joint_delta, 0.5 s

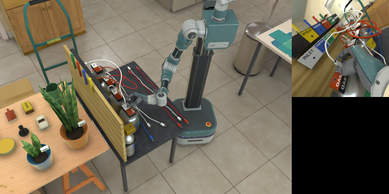R joints -4 18 18 95 -65 -80 164, 383 -592 920, 52 -83 -17, -84 -54 6, 17, tips 16 31 124, 26 64 127, 4 62 124, -10 43 56, -22 42 51. Torso joints 736. Base. Camera 1500 -565 2334, -64 5 -77, 7 100 1

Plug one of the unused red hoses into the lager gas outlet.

R417433464588446457527505t500498500i498502499m502504501r500499508l501498507 B500500500
